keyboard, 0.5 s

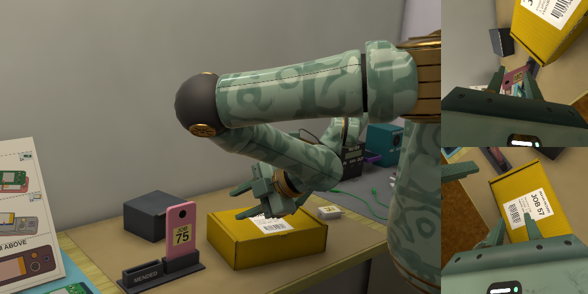R 170 453 1039, -56 82 -13, -24 -1 97, 40. L 55 423 959, -66 58 47, 26 77 -59, 40. Base. Camera 577, 1 30 95, 100 -4 0

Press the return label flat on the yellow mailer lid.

R> d49 r29 w15
